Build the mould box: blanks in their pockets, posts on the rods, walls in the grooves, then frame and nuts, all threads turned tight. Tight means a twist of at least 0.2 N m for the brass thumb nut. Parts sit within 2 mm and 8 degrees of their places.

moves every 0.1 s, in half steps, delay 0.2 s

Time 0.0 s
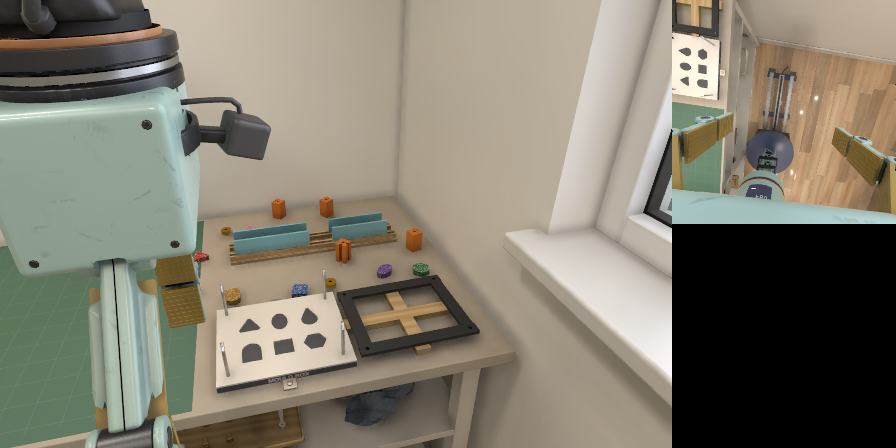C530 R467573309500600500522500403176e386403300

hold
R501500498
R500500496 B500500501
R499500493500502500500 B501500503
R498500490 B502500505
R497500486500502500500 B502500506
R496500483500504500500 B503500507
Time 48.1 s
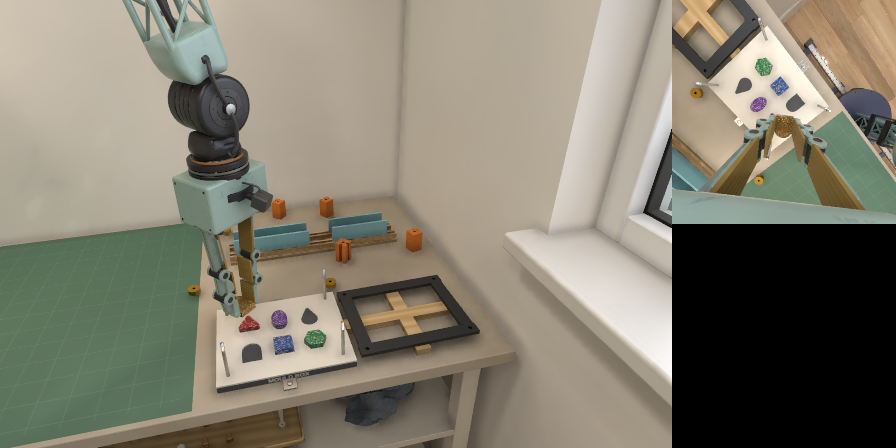C530 R455625406500600500431500428033e427430376

R511520470498564499500
R507540477498548499500
R506556485498530499500
R503554493498514499500
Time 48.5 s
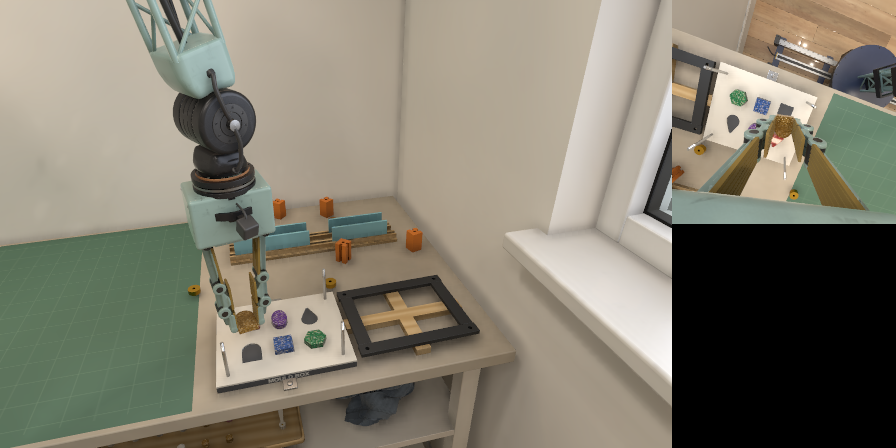C530 R458629399500600500405500469033e432433375

R502538496501506498500
R500516500
R500504500
hold
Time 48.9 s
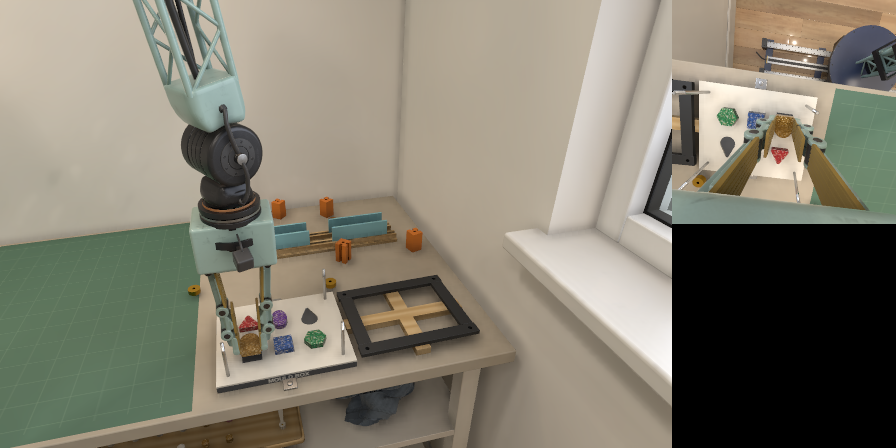C530 R458639398500600500402500480033e438440380

hold
R500506500
R500512500
R502514501
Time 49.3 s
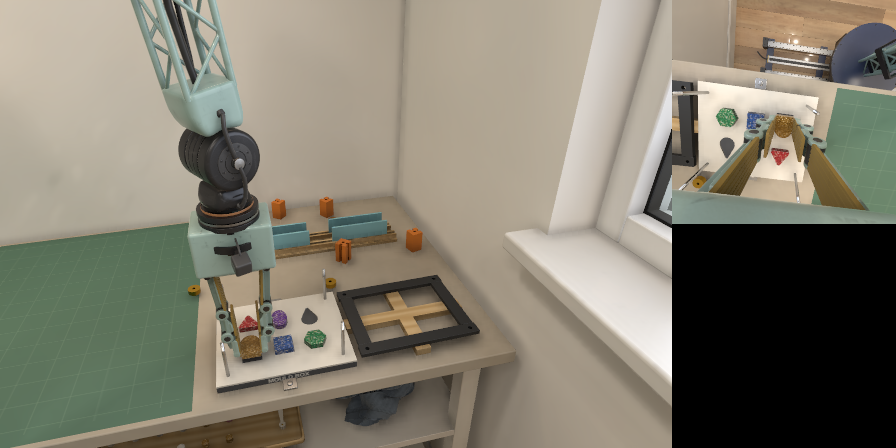C530 R458639398500600500402500479033e438440380

R500512500
hold
hold
hold
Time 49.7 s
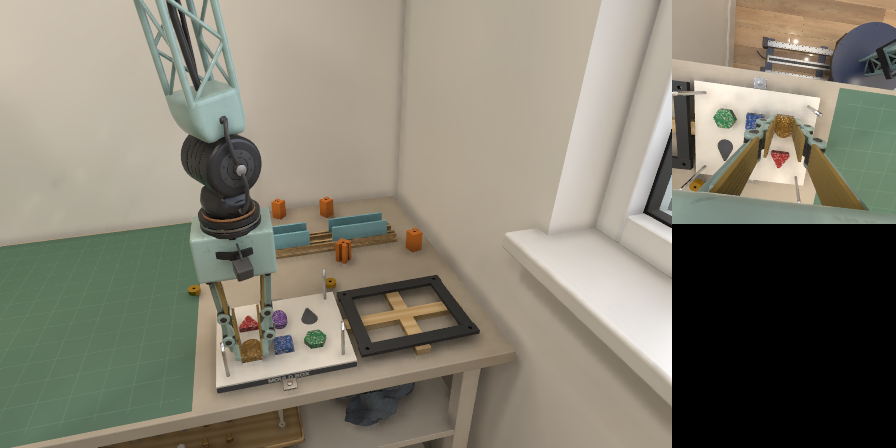C530 R458642398500600500402500480033e440442381

R500500500500500500510
R500500500500498500507
hold
hold
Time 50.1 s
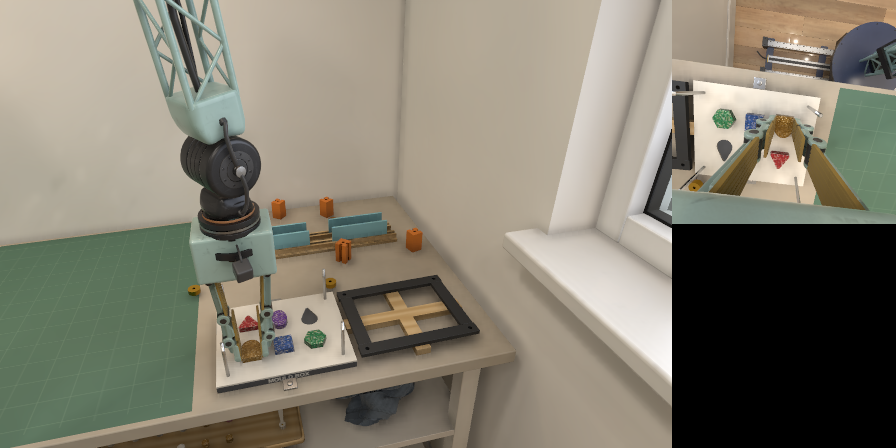C530 R458642398500600500402500479033e440442381

hold
hold
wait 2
R500486500
R500470500500500500504
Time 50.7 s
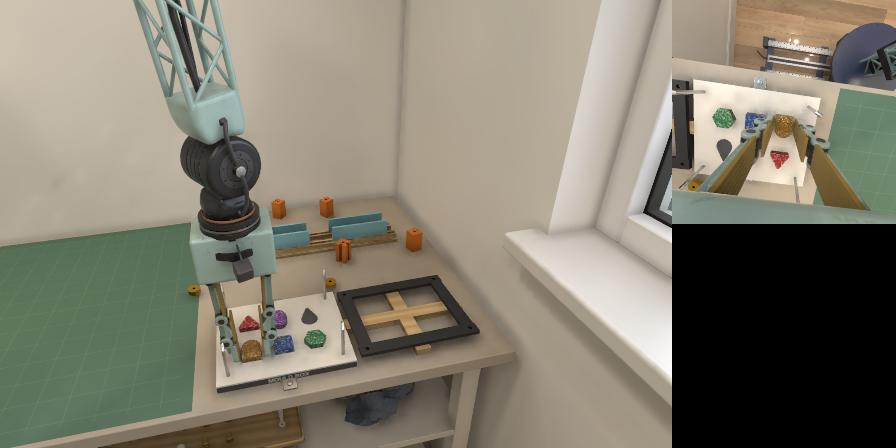C530 R458642398500600500402500479040e440442381

R500462500
R499466502
R499486502
R499506502
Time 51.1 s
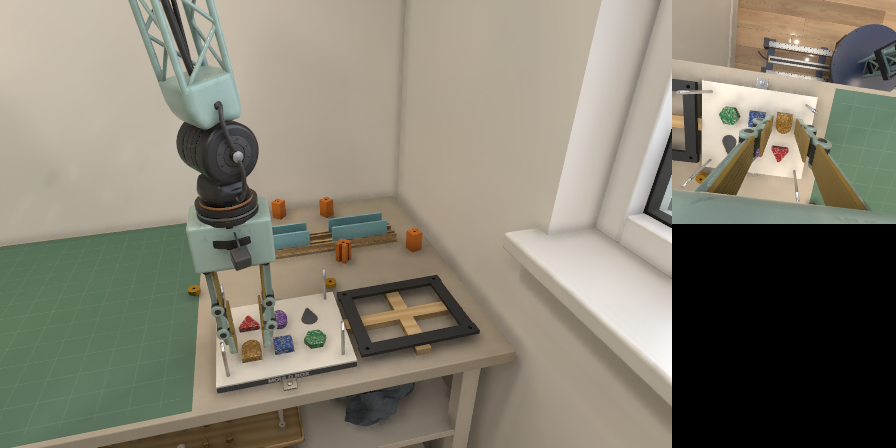C530 R458635398500600500402500479044e435436377

R502512501
hold
hold
hold
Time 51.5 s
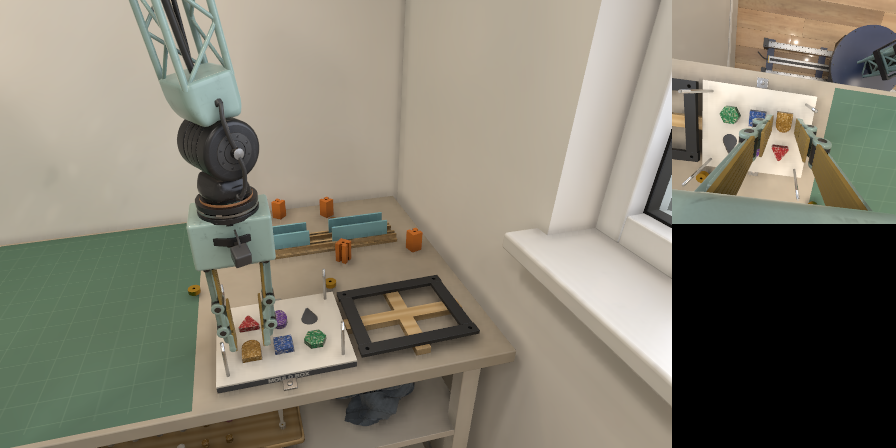C530 R458636398500600500402500479044e436437378

hold
R500510500
R500522500
R500526500
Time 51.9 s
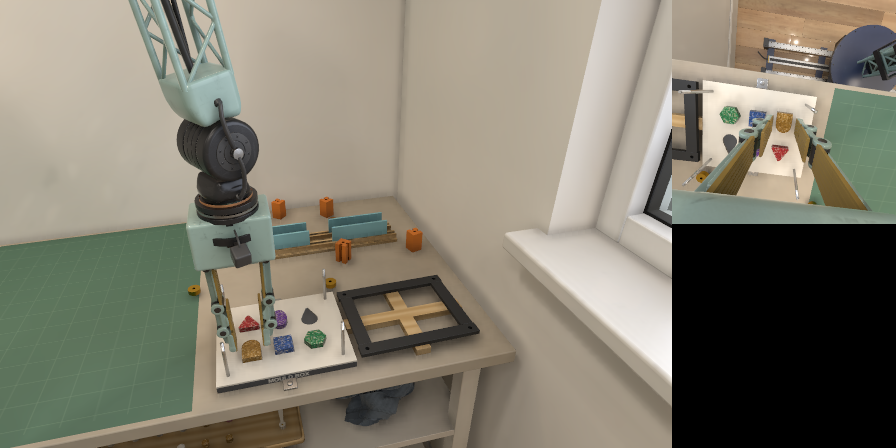C530 R458637398500600500402500479044e436438378

R500522500
R500512500500500500500
R500506500
hold
